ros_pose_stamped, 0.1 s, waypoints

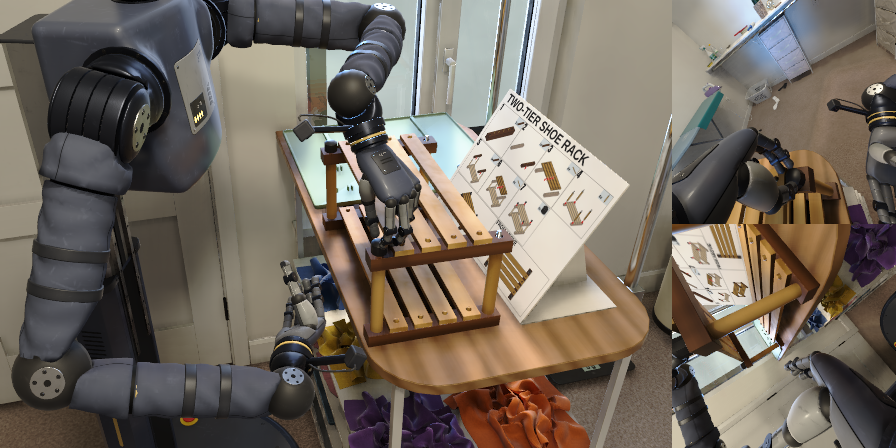R 291 -98 129, -30 77 56, 24 63 -74, 96, tips 15 -12 123, 21 106 124, 4 106 125, -13 107 122, -28 104 102. L 422 -91 215, -1 0 -100, -68 73 1, 17, tips 15 -31 124, 24 -62 125, 6 -63 126, -10 -40 66, -21 -39 59. Base. Camera 461 -967 806, -11 83 -55, 99 12 -1
right_pose: {position: {x: 0.2908, y: -0.0984, z: 0.1287}, orientation: {x: -0.427, y: -0.190, z: -0.045, w: 0.883}}
right_gripper: {position: 0.0960}
right_thumb: {thumb_x: 0.0150, thumb_y: -0.0121, thumb_z: 0.1230}
right_index: {index_x: 0.0211, index_y: 0.1057, index_z: 0.1242}
right_middle: {middle_x: 0.0040, middle_y: 0.1064, middle_z: 0.1253}
right_ring: {ring_x: -0.0125, ring_y: 0.1067, ring_z: 0.1216}
right_little: {little_x: -0.0282, little_y: 0.1044, little_z: 0.1022}
left_pose: {position: {x: 0.4216, y: -0.0906, z: 0.2151}, orientation: {x: 0.365, y: -0.931, z: -0.002, w: 0.007}}
left_gripper: {position: 0.0168}
left_thumb: {thumb_x: 0.0150, thumb_y: -0.0310, thumb_z: 0.1242}
left_index: {index_x: 0.0238, index_y: -0.0623, index_z: 0.1251}
left_middle: {middle_x: 0.0059, middle_y: -0.0633, middle_z: 0.1255}
left_ring: {ring_x: -0.0096, ring_y: -0.0399, ring_z: 0.0663}
left_little: {little_x: -0.0211, little_y: -0.0392, little_z: 0.0593}
base: {forward: 0.0000, left: 0.0000, turn_left: 0.000}

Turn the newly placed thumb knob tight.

right_pose: {position: {x: 0.2906, y: -0.0986, z: 0.1279}, orientation: {x: -0.427, y: -0.191, z: -0.045, w: 0.883}}
right_thumb: {thumb_x: 0.0149, thumb_y: -0.0120, thumb_z: 0.1231}
right_index: {index_x: 0.0211, index_y: 0.1056, index_z: 0.1243}
right_middle: {middle_x: 0.0039, middle_y: 0.1063, middle_z: 0.1253}
right_ring: {ring_x: -0.0126, ring_y: 0.1067, ring_z: 0.1216}
right_little: {little_x: -0.0282, little_y: 0.1043, little_z: 0.1022}
left_pose: {position: {x: 0.4219, y: -0.0925, z: 0.2131}, orientation: {x: 0.569, y: -0.822, z: -0.001, w: 0.003}}
left_gripper: {position: 0.0169}
left_thumb: {thumb_x: 0.0152, thumb_y: -0.0311, thumb_z: 0.1248}
left_index: {index_x: 0.0238, index_y: -0.0622, index_z: 0.1247}
left_middle: {middle_x: 0.0068, middle_y: -0.0632, middle_z: 0.1248}
left_ring: {ring_x: -0.0097, ring_y: -0.0399, ring_z: 0.0663}
left_little: {little_x: -0.0211, little_y: -0.0392, little_z: 0.0600}
base: {forward: -0.0001, left: 0.0000, turn_left: 0.000}
